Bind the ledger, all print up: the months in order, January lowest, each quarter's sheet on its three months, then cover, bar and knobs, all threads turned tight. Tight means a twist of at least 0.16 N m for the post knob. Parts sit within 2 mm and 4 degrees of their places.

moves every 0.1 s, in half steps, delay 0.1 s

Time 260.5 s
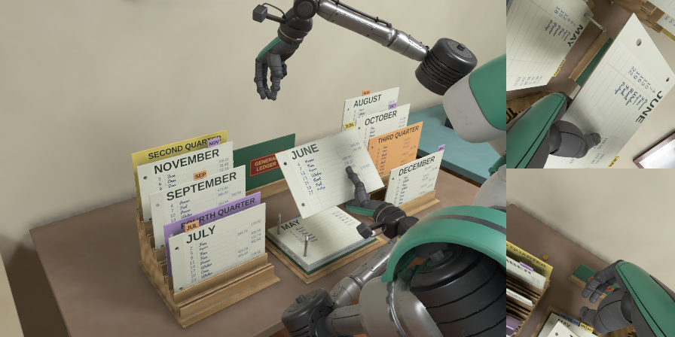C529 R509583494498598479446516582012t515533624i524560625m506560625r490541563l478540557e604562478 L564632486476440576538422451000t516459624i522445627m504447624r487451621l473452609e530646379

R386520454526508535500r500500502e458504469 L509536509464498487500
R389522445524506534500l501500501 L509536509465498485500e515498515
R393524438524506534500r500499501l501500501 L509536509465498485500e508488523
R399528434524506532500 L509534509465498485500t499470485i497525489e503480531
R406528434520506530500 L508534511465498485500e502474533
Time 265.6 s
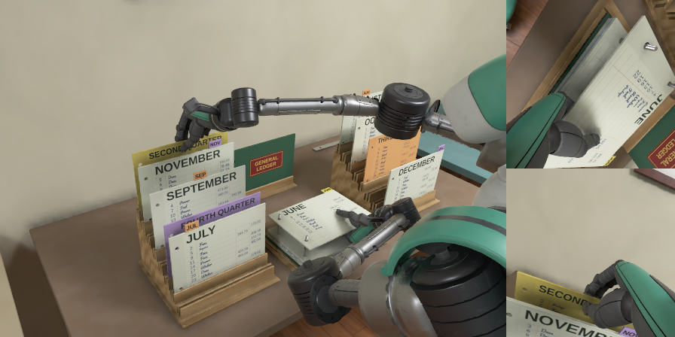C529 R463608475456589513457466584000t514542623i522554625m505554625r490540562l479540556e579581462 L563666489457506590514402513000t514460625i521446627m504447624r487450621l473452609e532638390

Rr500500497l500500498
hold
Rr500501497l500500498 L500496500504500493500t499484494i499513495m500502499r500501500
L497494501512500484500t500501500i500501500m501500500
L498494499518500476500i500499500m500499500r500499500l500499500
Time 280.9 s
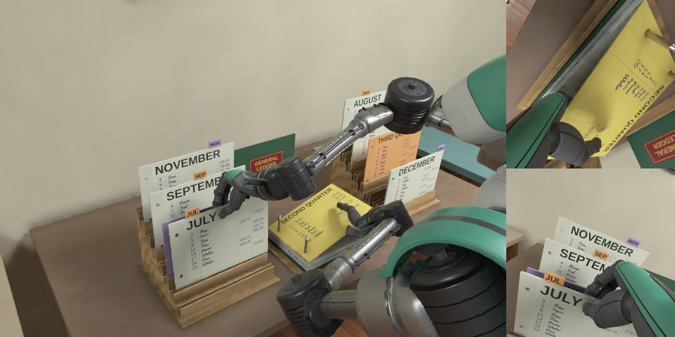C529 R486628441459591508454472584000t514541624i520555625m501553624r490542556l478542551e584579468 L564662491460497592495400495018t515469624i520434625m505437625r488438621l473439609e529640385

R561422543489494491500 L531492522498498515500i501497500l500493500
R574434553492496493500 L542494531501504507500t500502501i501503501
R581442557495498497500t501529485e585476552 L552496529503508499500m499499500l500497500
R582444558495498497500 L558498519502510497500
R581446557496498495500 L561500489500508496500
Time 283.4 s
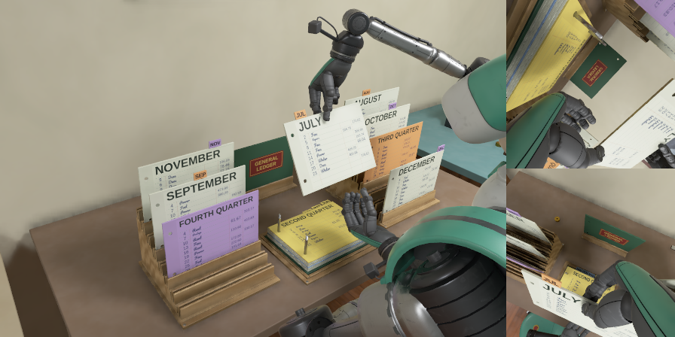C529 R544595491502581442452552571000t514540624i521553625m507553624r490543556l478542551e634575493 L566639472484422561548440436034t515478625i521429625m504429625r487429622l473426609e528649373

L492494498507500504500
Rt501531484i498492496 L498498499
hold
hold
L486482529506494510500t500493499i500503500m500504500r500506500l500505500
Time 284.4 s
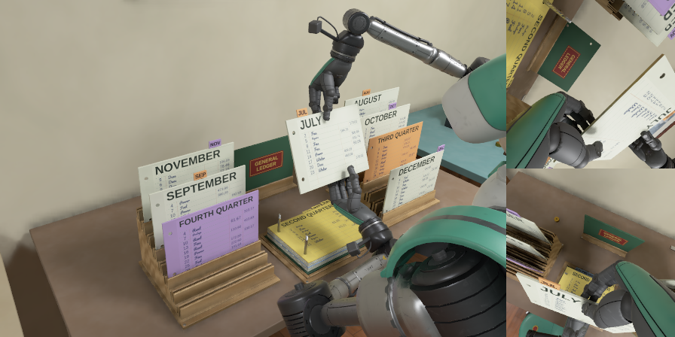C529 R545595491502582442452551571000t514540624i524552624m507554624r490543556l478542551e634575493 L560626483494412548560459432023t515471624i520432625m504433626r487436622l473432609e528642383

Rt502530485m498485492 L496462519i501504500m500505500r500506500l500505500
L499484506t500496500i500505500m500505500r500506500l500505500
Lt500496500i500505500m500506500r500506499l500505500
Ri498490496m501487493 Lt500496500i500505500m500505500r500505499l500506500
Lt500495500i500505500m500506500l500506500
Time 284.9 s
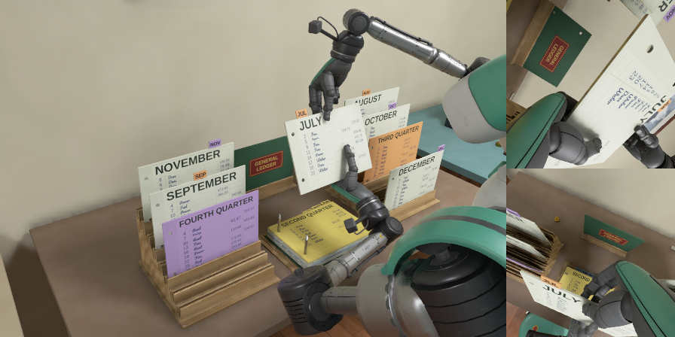C529 R545595491502582442452551571000t513540624i524553624m504554624r490543556l478542551e634575493 L559617488495412547561460432010t515466624i521439625m504442626r487446622l473441609e528639386

Lt500495500i500505500m500506500l500505500
Ri497492497m497484492 Lt499500500i500505500
Lt500501500i500506500m500501500
Lt501487496i499505498m501504498l500503500
Rt504531485i497490496m501487493 Lt503474490i499510495m501507496r501502499
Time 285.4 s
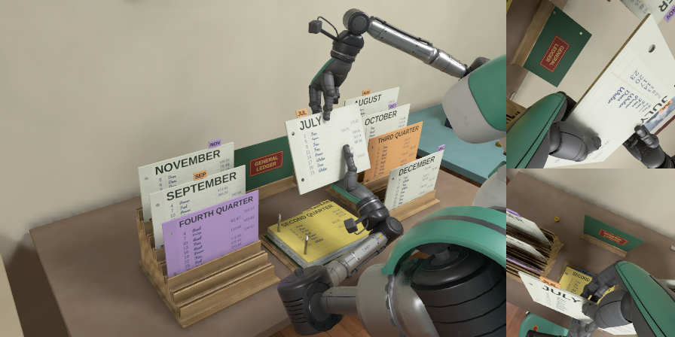C529 R545595491502582442452551571000t513540624i524553625m504554625r490543556l478542551e634575493 L559617488495412547561460432002t514465625i521447626m504448626r487449621l473447609e528639386

R501500498t503524490i498492497m501490495 Lt505465483i499514492m501509495r501503499
Rt501508497i500497499m500496498 Lt505468484i499515492
Rt499499500i500501500m498500500 Li498516492m501511494l500501500
Rt499499500m499501500 Li497517492r500503499
Rt500499500i500502500m499502500 Lt503470485
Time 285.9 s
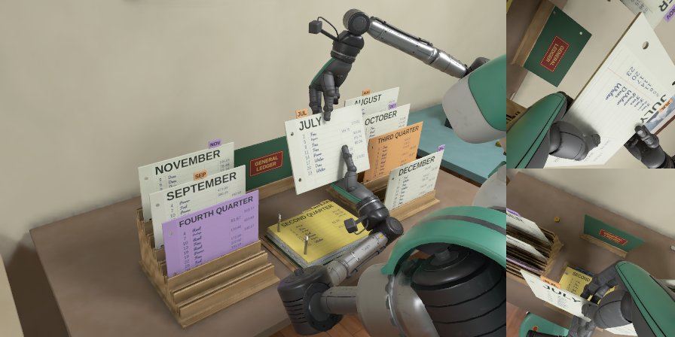C529 R545595491502582442452551571001t513538625i524553625m505554625r490543556l478542551e634575493 L559617488495412548561460432000t516460624i522446625m505448626r488449621l473450610e528639386

Rt500499500i500503500m499503500
Rt500497500i500504500m499504500
Lr501504498
Rm500501500
Rt501499499i500501500m501500500r500499502l500498504
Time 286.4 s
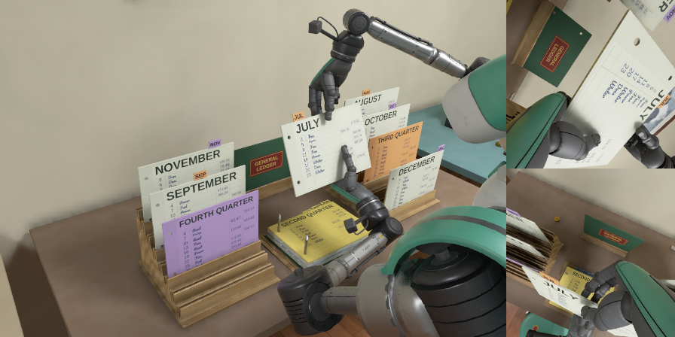C529 R545595491502582442452551571008t513535625i524558625m503558625r490543556l478542551e634575493 L559617488495412547561460432000t516460624i522446625m506448626r488450621l473451610e528639386

Rm502500500l500499503
Rt501499500r500497503l500499503
R500496500t501499500i500501500m501501500r500499506l500500503
R500486509m501501500
R500470521t501500500r500500504 L501504498
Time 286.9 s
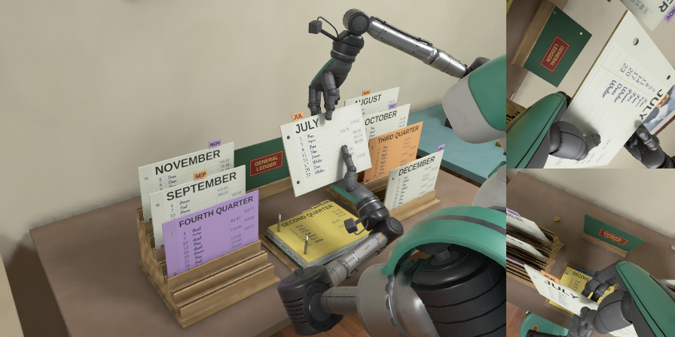C529 R545595491502582442452551571011t514534624i524559625m505559625r490540560l478540555e634575493 L559617488495412547561460432000t516460624i522446625m506448626r488451621l473451610e528639386

R502448542502500501500r500500502l500500502 L504524489497500498500
R507436561508500502500r500500502 L506544481491500492500
R526450581520500505500l501499503 L509548484482500487500
R547476593534500510500e543490501 L512538495475500484500
R558494601542498512500r500500501e567500503 L512530502470500481500m499512494r500502499
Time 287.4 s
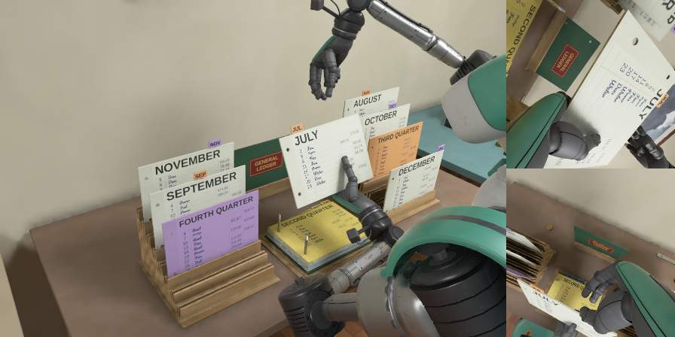C529 R546585501501584445451549573012t515533624i524560625m506560625r490541565l478540558e631571491 L559623486492415551560454434000t516460624i522446625m506448626r488451621l473451610e529642383

R562500601543498513500 L514528503469500478500
R563502600542498512500 L513528505469500478500
R565504596542498512500 L511528504471500479500
R572510593543500510500 L511526504471500479500
R581516589543500510500 L511528504471500479500
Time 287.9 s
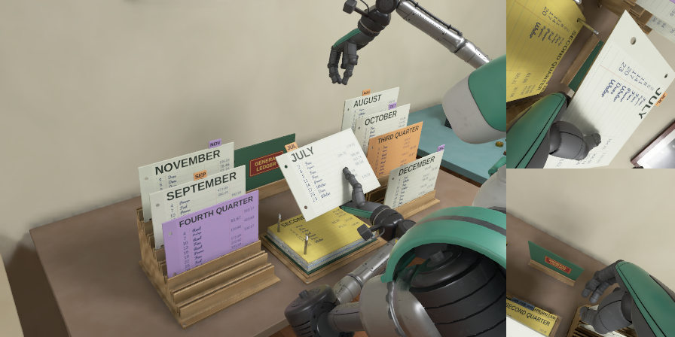C529 R562584531492598481447512584012t515533624i524560625m506560625r490541566l479539560e649574492 L562633488477436573548427452000t517460624i522446625m507449626r488451621l473451610e532646381

R591520583542498512500 L513526505469500478500m498512493r501502499
R597522577539498513500 L510528506468500480500e512500507
R596526570537498512500 L510526506470502481500e503490515
R591528563534500510500 L510524506471500479500e497480521
R575524551527500508500 L510526506469500478500m500510494e497478526
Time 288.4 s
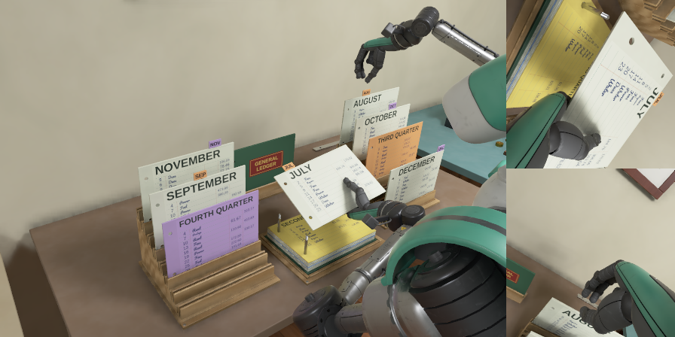C529 R585589553482597517447476581012t515533624i524560625m506560625r490541566l479539560e672585487 L565642490468464588532409474000t517460624i522445625m504449625r489452620l473451610e535647382

R556516539520500505500 L508526507469500478500e496474528
R530510519 L508526507471500479500m501509495r499500500e496474528
L507524508472500480500e497474526
R500500500500500500500 L505520507475500484500e499478522
L504514505482500487500e500482516
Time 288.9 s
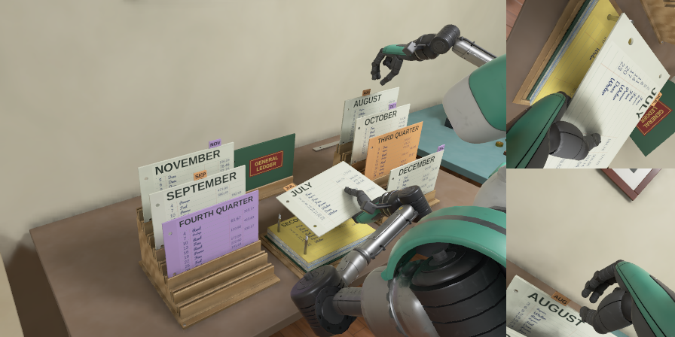C529 R597593562479593531448463576012t515533624i524560625m506560625r490541566l479539560e682589481 L567649491464492593516401497000t517460624i522445626m502450625r488452620l473451610e534641389

L503508502490500494500t501471486i498519491r501501500
hold
hold
Lt500473487i504522490m502507496
R495498497t500496500i500503500m501504500 L498496499
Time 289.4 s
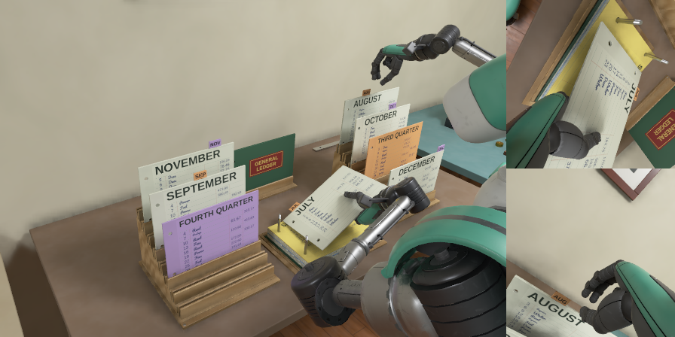C529 R597593562479593531448463577012t515533624i524560625m506560625r490541566l479539560e682589481 L568653492464505593508401509000t518458624i516443626m503452624r489453620l473451610e535639391

R478492486492500498500t500495500i500505500m501506500 L497488496505498507500e490488506
R457486474480500495500 L497480494511496518500t497474487e490484510
R436480462472500493500 L496474491518494526500
R425478453468502491500 L494470490520492530500
R421476449466502490500e421458531 L495468488522492531500
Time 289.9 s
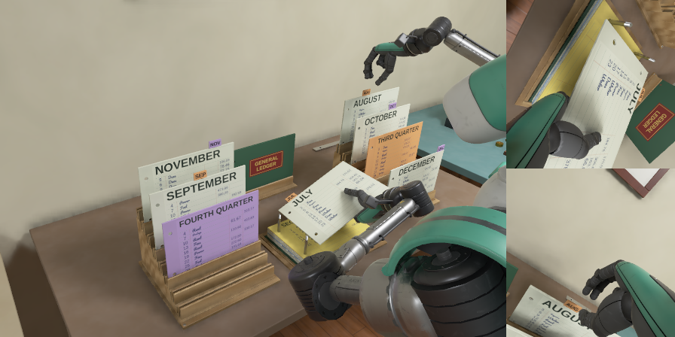C529 R589591557481596520447473580021t515529624i524565625m507566625r490541566l479539560e675586485 L567649491462495592519402502000t518458624i518443626m504451624r489453620l473451610e533636392

R423478445465502489500 L495468488522492531500t496474486i501523489e507498504
R426480440465502489500 L494468490521492532500e513510498
R427486434465502489500 L494470490521490532500t495474486e516518495
R430486429466500490500 L493466492521490532500i498520491m501509495r500501499e514516496
R436490423468500491500 L491468491522492531500e512514495
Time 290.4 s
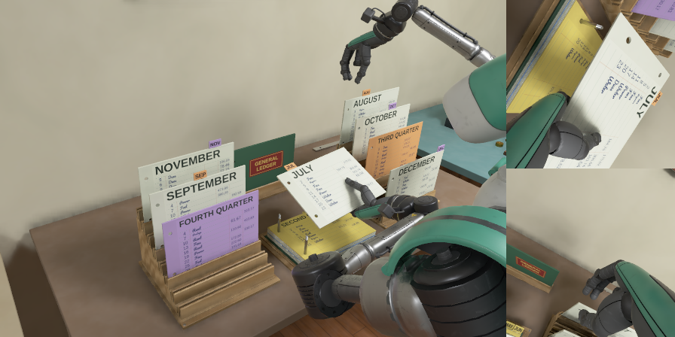C529 R570587542490599489447504585022t515529624i524565625m507566625r490541566l479539560e655577492 L565640488460467586545412486000t518459624i522445626m504450625r488452620l473451610e535637393

R441494417468502491500 L491468491522492531500e509514491
R446496412470502492500 L492466489521492532500e509512491
R450500413470500492500 L492468489521490532500t495473487e508512493
R453502412472500493500 L491466491521490532500e507510495
R452502414473502492500 L491468492522492531500e506510494
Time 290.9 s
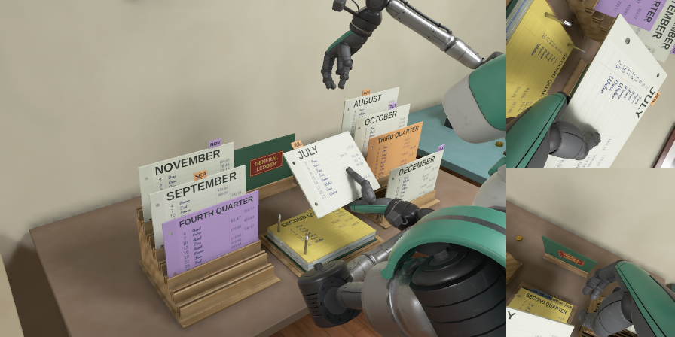C529 R555585519497593462449531580022t515529624i524565625m507566625r490541566l479539560e640572492 L563631486467441574569431476000t517459624i521445626m504449625r488453620l473451610e537640391

R454500415473502492500 L491466492522492531500e503508495
R462500428476500493500 L489464491521492532500e502506497
R472500448483500497500 L489462496520492530500t494473486e501502498
R486500472490500497500 L490456510513494521500e501492507
L493456521508498511500
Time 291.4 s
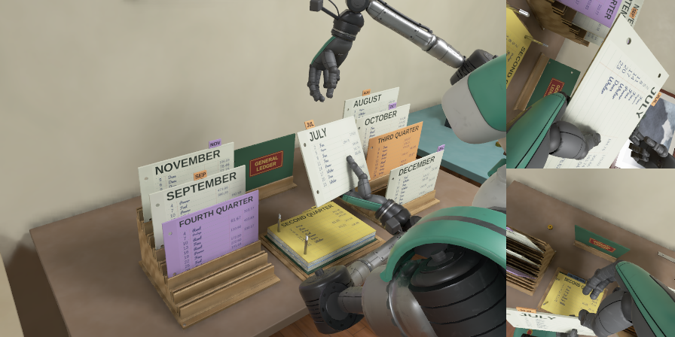C529 R545585499501583444452550572022t515529624i524565625m507566625r490541566l479539560e630571491 L561621483481421558586458471000t517459624i521445626m504449625r488453620l473451610e538642390

L496468516
hold
L500498500
Lt493473487
R501498498501500503500
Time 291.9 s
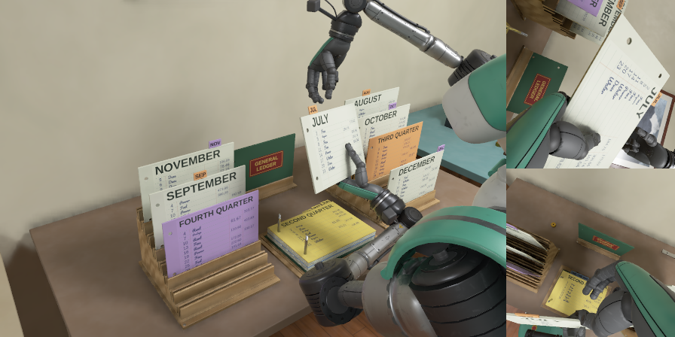C529 R544585498502581442452552571022t515529624i524565625m507566625r490541566l479539560e629571491 L560615486484418556588463471000t516459624i521445626m504449625r488452620l473451610e538640392

R504500493501492507500
R509502484502486513500
R514504476504478518500
R516506472504474521500
R515512469502474522500
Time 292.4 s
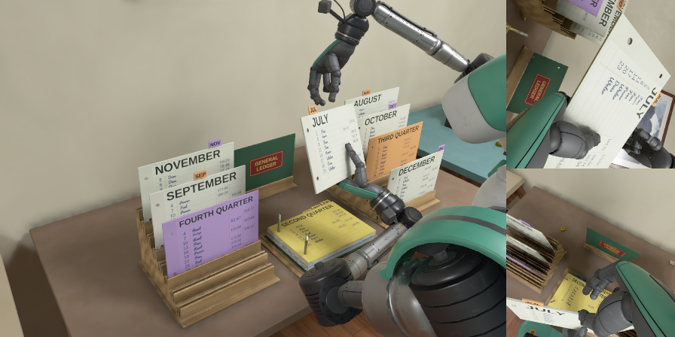C529 R546586495501583444440545566022t515529624i524565625m507566625r490541566l479539560e634573492 L560615486484418556588463470000t516459624i521445626m504449625r488452620l473451610e538640392

R513516468501478519500
R508524470500486512500
R503528474
R500522484
Lt492473486r500502499
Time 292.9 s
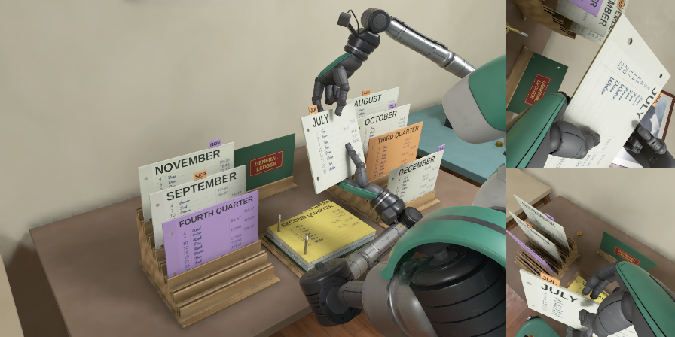C529 R548592488499584445427537558022t515529624i524565625m507566625r490541566l479539560e643579494 L560615486484418556588463470000t516459624i521445626m504449625r488452620l473451610e538640392

hold
hold
Rt500505500i500496500m500496500
hold
Ri500496500m500495500
Rt500504500i500496500m500495500 Lt492474486r501503498
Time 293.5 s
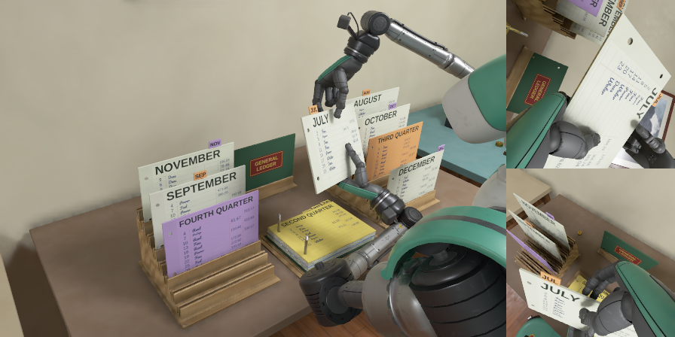C529 R548592487499584445427537558018t515531624i524563625m507564625r490541566l479539560e643579494 L560615486484418556588463470000t516459624i521445626m504449625r488452620l473451610e538640392

Ri500496500m500495500
Rt500503500i500496500m500495500
Rt500504500i500495500m500495500
Rt500504500i500495500m500495500
Rt500504500i500495500m499495500
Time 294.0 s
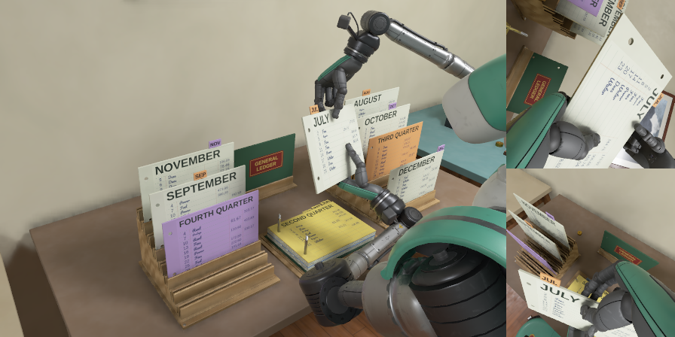C529 R548592487499584445427537558004t515537624i524556625m507556625r490541566l479539560e643579494 L560615486484418556588463470000t516459624i521445625m504449625r488452620l473451610e538640392

Rt501504498i499498499m499497498
Rt502517493i498493496m499492495r500500498l500500498
Rt504528486i497489494m499488492r500500497
Rt504530485i497487494m499486492l501500497
Rr500500497
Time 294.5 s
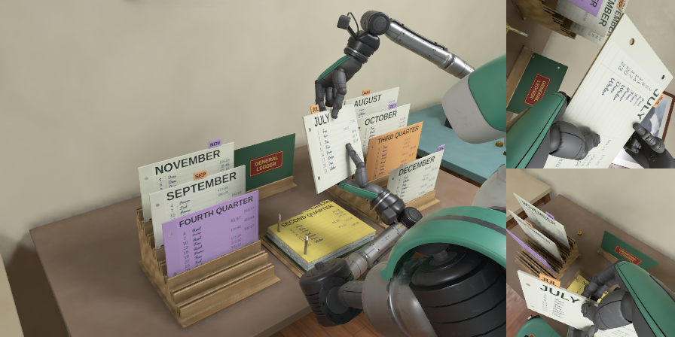C529 R548592487499584445427537557000t515539624i524553625m506554625r490541565l479540559e643579494 L560615486484418556588463470000t515460624i521445625m504449625r488452620l473451610e538640392

Rt504528486m498486492r500500497l501501498
Ri496487494r500500497l500500498
Rr500500497l500500498
Lt495486495i500510496m501505498r500501499
Rr500501497l500501498 Lt500499500i500501500m500501500r500500501
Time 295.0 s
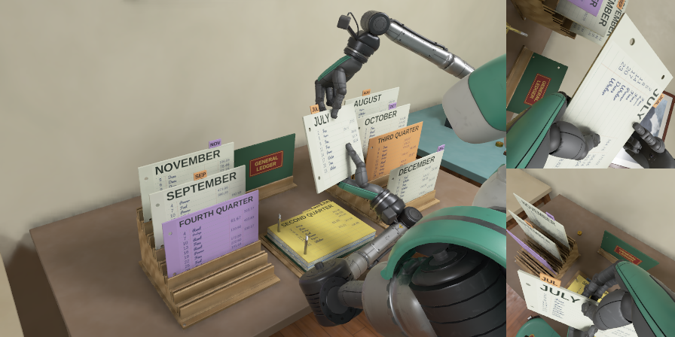C529 R548592487499584445427537558000t515540623i523553625m506554625r490540560l479540555e643579494 L560615486484418556588463470000t515460624i521445625m504449625r488452620l473451610e538640392

Lt500501500i500499500m500499500r500499500l500499500
Lt499501500i500498500m500498500r500498500l500498500
Rr499501498l500501498 Lt499501499i500498499m500498499r500497500l500497500
Lt499502499i500498499m500497499r500497500l500496500
Lt499509500i500492500m500489500r500489501l500489500
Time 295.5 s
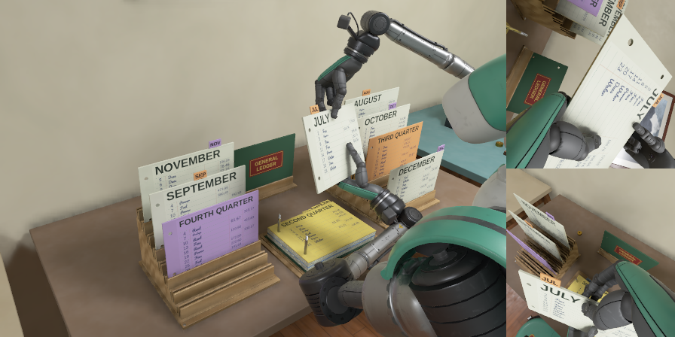C529 R548592487499584445427537558000t515540623i523553625m506554625r490541558l479541553e643579494 L560615486484418556588463470002t516462625i521443626m504447626r488450620l473449609e538640392

Lt499515500i500487500m500489500r500484501l499484500
Li500488500m500485500l500486500
Li500493500r499490501
Lr499493501l500493500
hold
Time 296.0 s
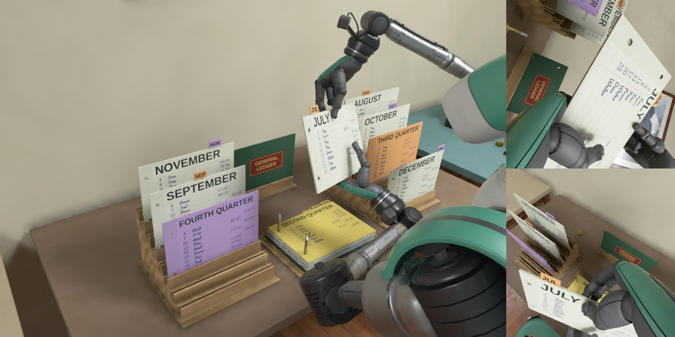C529 R548592487499584445427537558000t515540623i523553625m506553625r490542556l478542551e643579494 L560615486484418556588463471032t515477624i521429625m504430625r488433621l473431610e538640392

hold
hold
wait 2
L500506496503504499500
L500514491506512497500
L502524485507520495500
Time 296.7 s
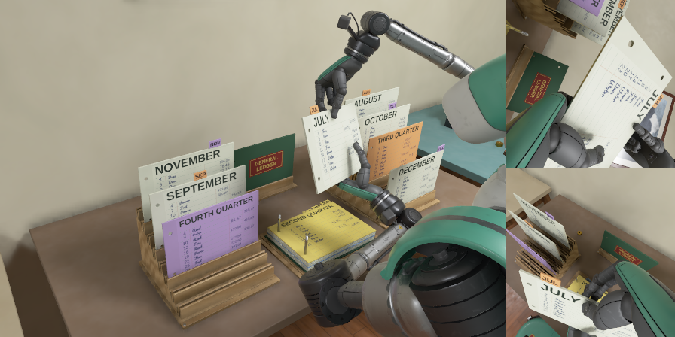C529 R548592487499584445427537558000t515540623i523553625m506553625r490542556l478542551e643579494 L560615486485418555587463468034t515478624i521429625m504428625r487428622l472427610e538640392

L504530481511528492500e483524465
L504530481511528492500e488528461
Rt503528486r500501500 L503526486508522493500e494524467
L501516489505514496500e494514478
hold
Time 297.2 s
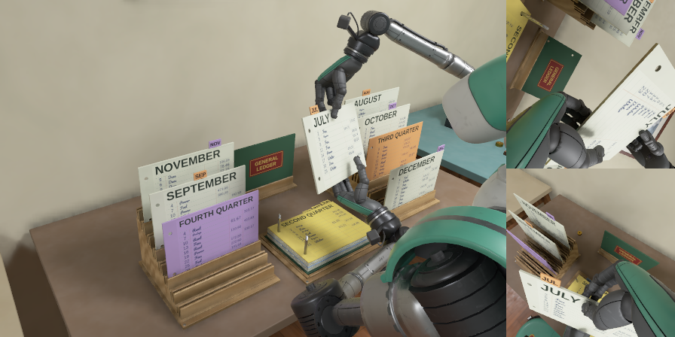C529 R548592487499584445427537558000t514540623i523553625m506553625r490542556l478542551e643579494 L561622482491414551576461448034t515478624i521429625m504428625r487428622l472427610e534645384

hold
hold
L500482512502498501500t500495500i500505500m500504500r500506500l500504500
L499464522
L499460527502496501500i500505500m500504500r500506500l500504500
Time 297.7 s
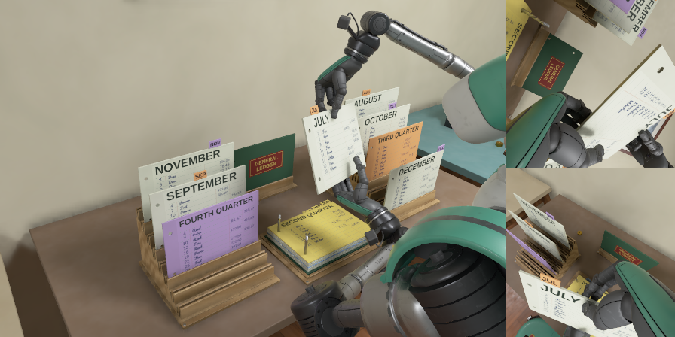C529 R548592487499584445427537558000t514540623i523553625m506554625r490543556l478542551e643579494 L561620483491414550576461447030t515476624i521431625m504430625r487431622l472429610e534646383

L499468522t500497500i500505500m500504500r500506500l500505500
L499480513500498500500t500497500i500505500m500504500r500506500l500505500
Li500505500m500504500r500506500l500506500
Lt500497500i500505500m500504500r500506499l500506500
Lt500497500i500505500m500504500r500506499l500506500
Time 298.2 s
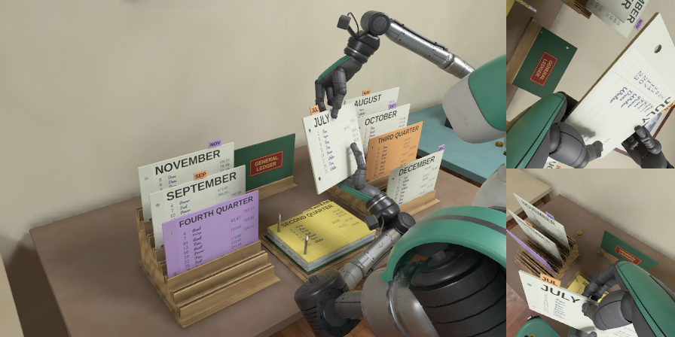C529 R548592487499584445427537558000t514540623i523553625m506554625r490543556l478542551e643579494 L561615487490414549577462448018t515471624i521439625m504437625r487441622l472436610e536643387

Lt500496500i500505500m500504500r500506500l500506500
Lt500496500i500505500m500504500r500505500l500506500
Lt500496500i500505500m500504500r500504500l500506500
Lt500496500i500506500m500505500
Lt500496500m500505500
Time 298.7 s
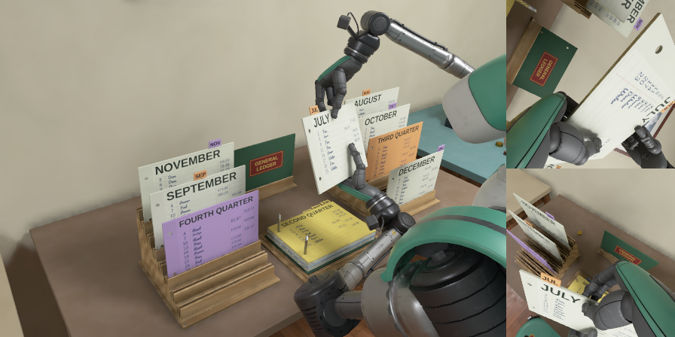C529 R548592487499584445427537558000t514540623i523553625m506553625r490543556l478542551e643579494 L561615487490414549577462448007t515466624i521446626m504442625r487448622l472445610e536643387

Lt500496500i500502499m500505500
Lt500499500i500504499m501500500r500502500l500502499
Lt501487496i499509497m501501499r500504500l500504500
Rt502521491i498490496m499489494 Lt503475489i499514494m501504497
Rt501507498i499496499m500496499 Lt504467484i498518491m500507496r501505498l500502500
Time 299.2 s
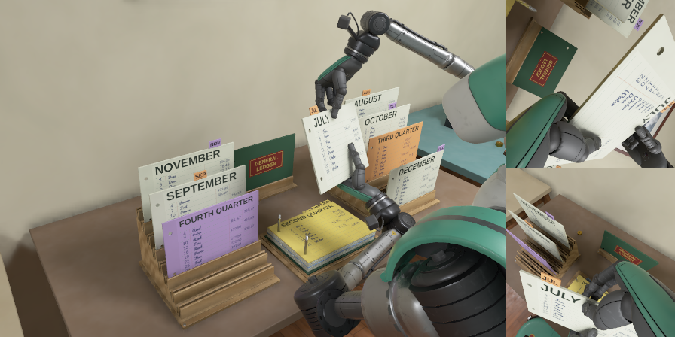C529 R548592487499584445427537558000t514540623i523553625m506553625r490543556l478542551e643579494 L561615487490414550577462448001t515464624i521449626m505447625r487451622l472450610e536643387

Rt500499500i500501500m500501500 Lt504469485i498519491r502506497
Rt500499500 Li496521490
Rt500499499i500502499m500502499 Lt503471486
Rt500499500i500502500m500503500 Li498523490r501504498
Rt500498499i500503500m500504500 Lt502471486
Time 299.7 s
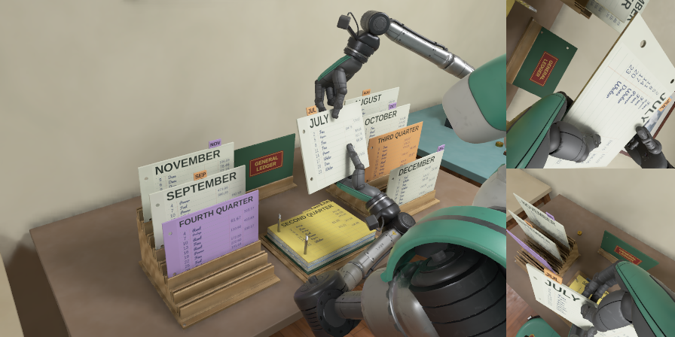C529 R548592487499584445427537558003t515537624i523556625m506555624r490543556l478542551e643579494 L561615487490414549577462448000t516461624i522447626m504449623r488452622l472451609e536643387

hold
Rt500499500m500501500
Rt500499501m500501500r500500503l500499501
R500496500t500499501i500501500m500502500r500499504l501498505
R500484509t500498501m500502501r500498507l500499504
R500470521i500501501l500499503e496482495 L501502498
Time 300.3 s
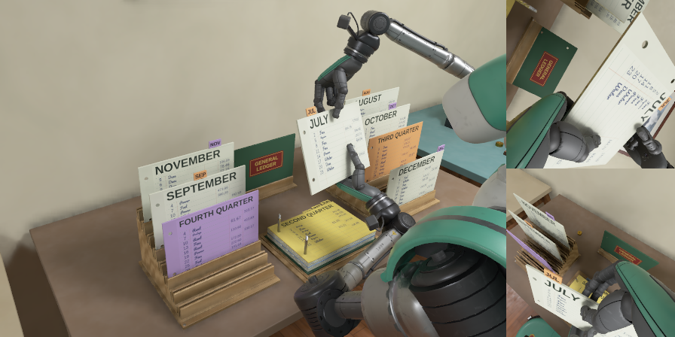C529 R548592487499584445427537558009t514535624i523559625m506559625r490542559l478540553e643579494 L561615487490414549576462448000t516462624i521448626m504449623r488452622l472451609e536643387

R505448540502502501500r500501503l500500502 L504524489497500496500
R510436560508502502500t501500500r500500502 L509546480493500492500
R524454584519506504500r500500502l500500502 L511548485484502484500
R539482602531510506500 L509538496478504478500
R549502612537512507500i500501500l500500502 L510532503473506475500
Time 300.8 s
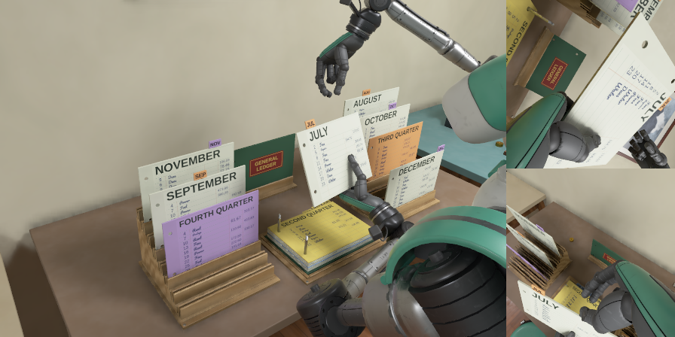C529 R549581497498585448427534559012t515533624i523560626m506560626r490541564l478540557e641574493 L562621484487416552575457449000t516462624i521448626m504449623r488452622l472451609e537646384

R552508612541512509500r500499501l501500501 L512532507473506475500
R553514610541512509500l501500501e558514496 L509532508473504474500e511510492
R557516607541514509500 L508530507473504474500e503500502
R567518602541514509500l500499501 L508528507473506474500e496492507
R575520595539512508500 L508528507473506475500e491488511
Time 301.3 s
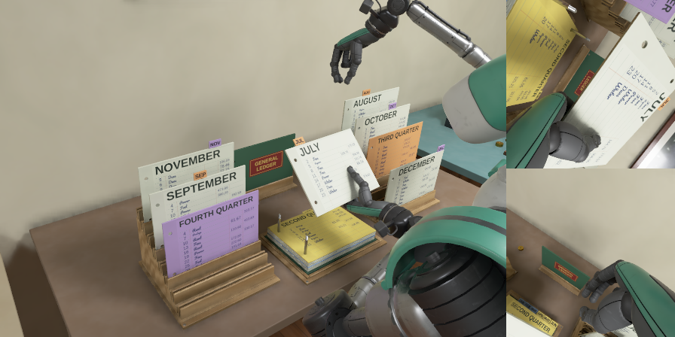C529 R563583530487598482434504575012t515534624i523561626m506560626r490540566l479540559e654577492 L564632486471438573558428461000t516462624i521448626m504449623r488452622l472451609e540650382

R585524586537512507500 L508530507471504474500e492486514
R590526580536512506500 L509530508472504473500e493484517
R595526572535512508500 L507528508473504474500e492482518
R591528563533510507500 L507528508473504474500e490482517
R576524549527508506500 L507528508473506474500e490482517
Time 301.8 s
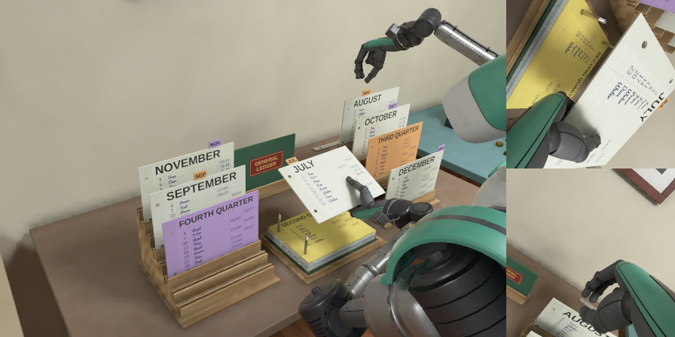C529 R585589554480597516443475579012t515534624i523561626m506560626r490540566l478539560e673585486 L565641489463465586538410479000t516462624i521448626m504449623r488452621l472451609e538646385

R555516538519506504500 L507526508473506474500e490480517
R528508520 L504526509473504475500e490478517
L505528507473504475500t501471486m500504499r500503498e490476517
R500500500 L503522506478504478500e486474517
L502516505484504484500e485476515
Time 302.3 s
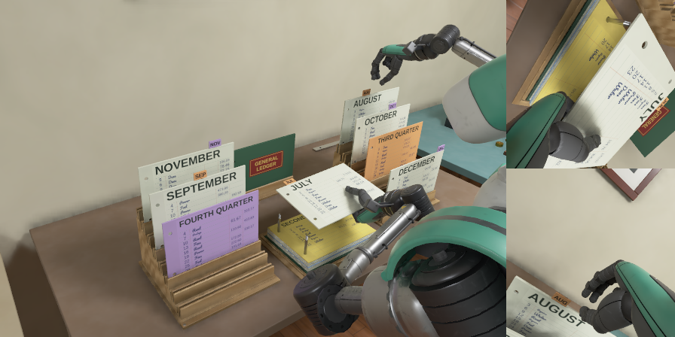C529 R597593562478593531448463576012t515534624i523561626m506560626r490540566l478539560e682589481 L567650491463495593515401501000t516462624i521448626m504449623r488453621l472451609e535641389

L500508504491502492500e490484510
R501498498
hold
L501498498
hold
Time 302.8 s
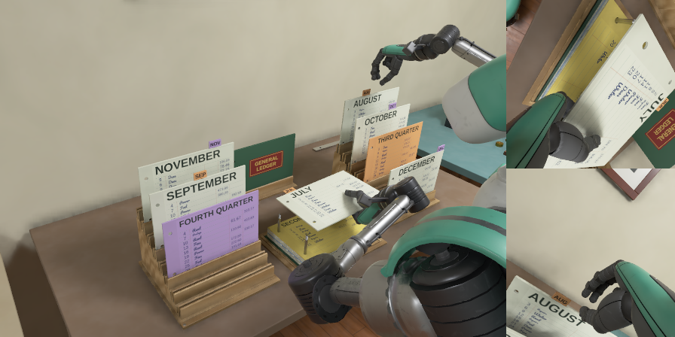C529 R597593562478593530448463577012t515534624i523561626m506560626r490540566l478539560e682589481 L568653492464505593508401509000t516462624i521448626m504450624r488452621l472451609e533637391

hold
R497516505 L487508490502498501500e484492496
R495534509 L475520484502496501500e469488490
R494544510 L471526482501496503500e471492486
R493542508 L478524486501496503500
